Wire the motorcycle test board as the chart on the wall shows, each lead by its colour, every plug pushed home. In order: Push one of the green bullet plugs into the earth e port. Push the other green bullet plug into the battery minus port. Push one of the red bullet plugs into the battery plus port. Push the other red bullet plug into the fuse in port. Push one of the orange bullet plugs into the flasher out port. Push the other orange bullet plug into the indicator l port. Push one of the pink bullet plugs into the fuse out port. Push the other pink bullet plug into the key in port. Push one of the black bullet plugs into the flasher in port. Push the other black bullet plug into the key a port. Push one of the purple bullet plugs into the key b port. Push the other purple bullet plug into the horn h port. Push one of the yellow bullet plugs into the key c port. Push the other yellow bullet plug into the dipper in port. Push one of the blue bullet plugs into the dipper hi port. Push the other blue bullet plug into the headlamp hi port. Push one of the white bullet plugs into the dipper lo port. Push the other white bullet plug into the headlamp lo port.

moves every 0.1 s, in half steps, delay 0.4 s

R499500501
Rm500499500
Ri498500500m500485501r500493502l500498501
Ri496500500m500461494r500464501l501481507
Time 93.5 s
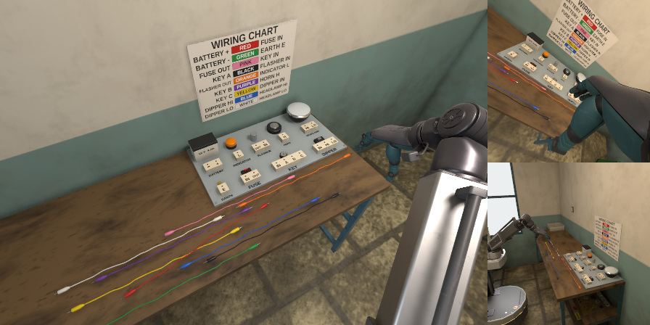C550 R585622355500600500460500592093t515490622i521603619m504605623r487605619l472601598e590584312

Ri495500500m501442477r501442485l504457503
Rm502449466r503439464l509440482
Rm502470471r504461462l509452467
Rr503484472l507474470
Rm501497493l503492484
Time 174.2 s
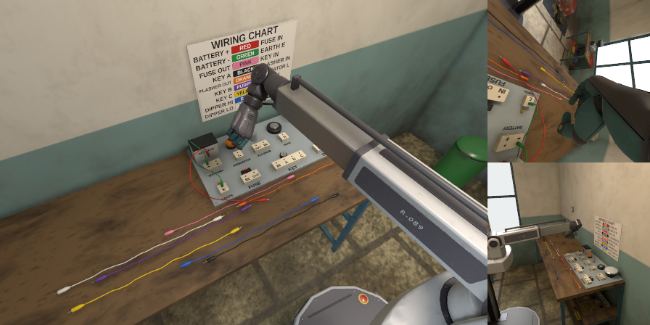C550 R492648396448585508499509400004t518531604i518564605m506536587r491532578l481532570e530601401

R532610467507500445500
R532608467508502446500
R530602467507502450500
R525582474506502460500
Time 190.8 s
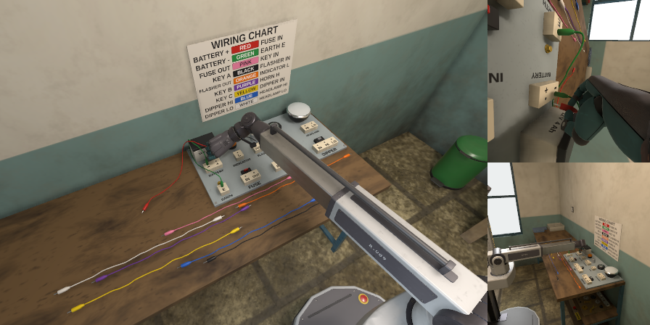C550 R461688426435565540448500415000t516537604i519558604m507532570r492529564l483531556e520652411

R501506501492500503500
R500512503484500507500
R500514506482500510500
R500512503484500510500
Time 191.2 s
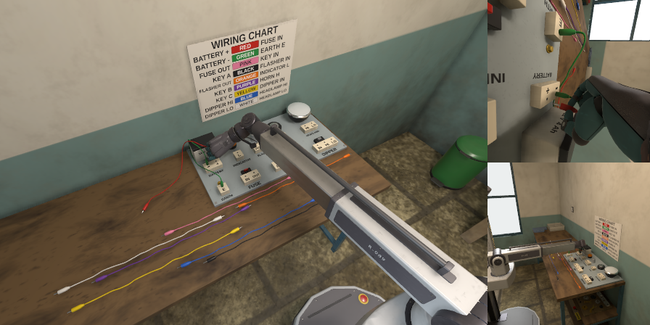C550 R461689426435565540448500415000t516537604i519558604m507532570r492529564l483531556e520653411

R500512500490500507500
R500510500
hold
hold
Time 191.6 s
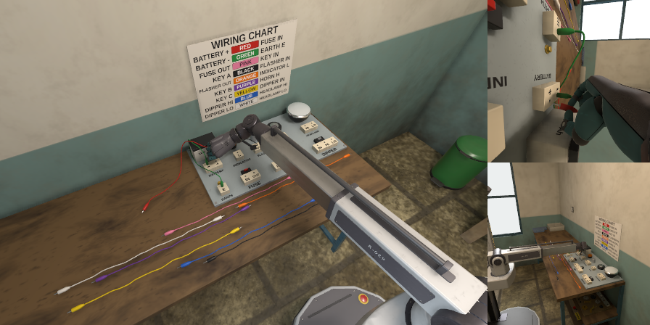C550 R460691426432565533448488415000t516537604i519558604m507532570r492529564l483531556e521657414

R501500501
hold
hold
R506498500t501503498i501495498m500501501l501500502
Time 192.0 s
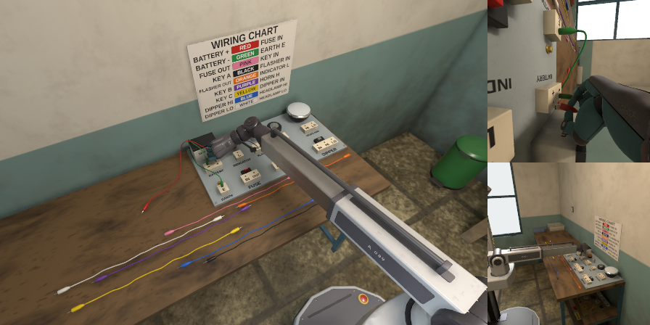C550 R460693426430565531448485416000t516537604i519558604m507532570r492529564l483531556e521660415

R508498500497500500500t501502498i501496498m500501502r499501500
R508498500m500501503r499501501l501500503
R506502500m500500504r500501501l500500504
Rt501502499m500500504r500500502l500500504
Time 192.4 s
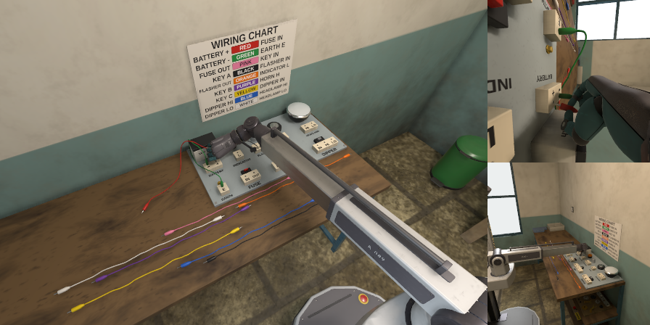C550 R460693426430565531448485416000t516537604i519558604m507532570r492529564l483531556e521660415

R503504500501500501500m500500504l500500504
R506502500510502510500i500497498m500501503r500500501
R508502497517504517500r500500501l501500503
R510500496521504521500m500501502
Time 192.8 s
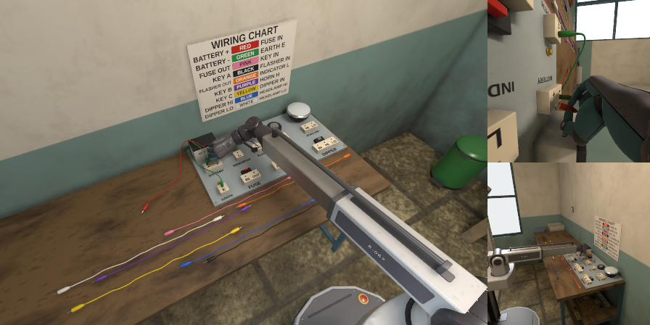C550 R461693425430565530448484416000t516537604i519558604m507533573r492530567l483531559e522660415

R508500497521504521500t501502498i501496498m500500501
R508502497520504520500t501503498i501495498m500500499r499500498l501501500
R508502497520502517500i501495497m500500498r499500497l501501499
R508502497516500510500t500504497i501494497m500499496r500500496l501500498
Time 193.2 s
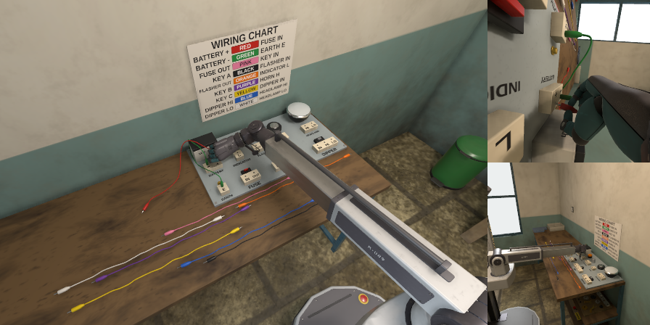C550 R462693425426556537448487416000t516536604i519558604m507533577r492529569l483531562e525663412

R507502499510500501500m500499496r500499496l501500498
R506502500m500499496r500500496l501500498
Rm500500497r500500496l500500498
hold
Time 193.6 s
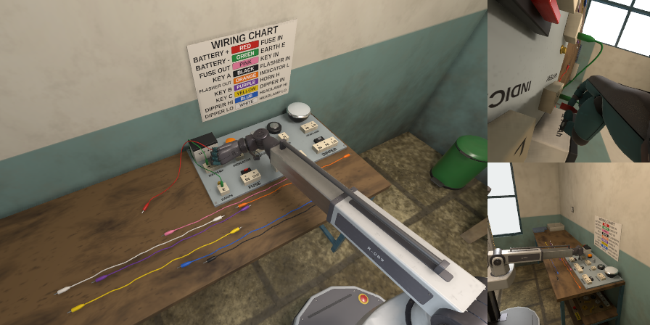C550 R463692424420540545448493415000t516536604i519558603m507533576r492530569l483531561e530668406

hold
Rt501507496i502491495l501500501
Rt502512493i503487492m500500501
Rt502513492i503486491m501500500l501500500
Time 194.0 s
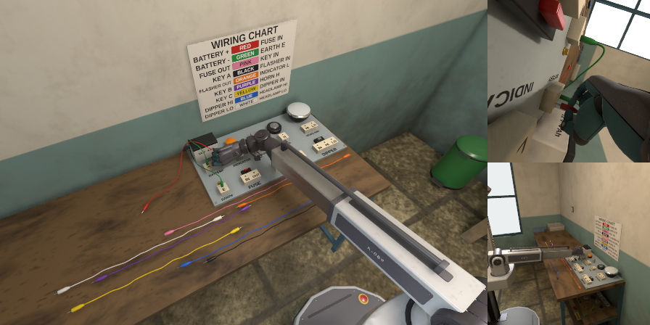C550 R464692424420539546448495415000t516537604i519558604m507533571r492529565l482531558e531668405

Rm500500499
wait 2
Rr499500498
R503504503
R503506503
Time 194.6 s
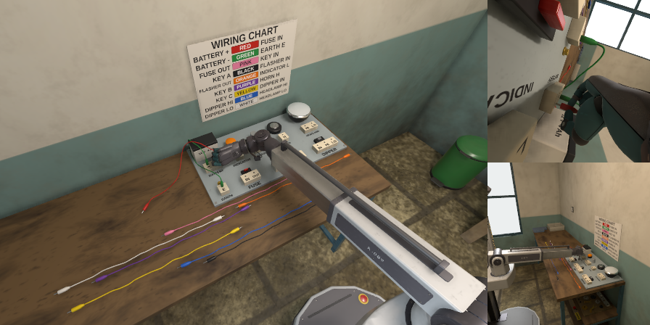C550 R464692424421539546448495415000t516537604i519557603m507533570r492529564l483531557e531668405

R501508504
R500508503
R500510503
hold
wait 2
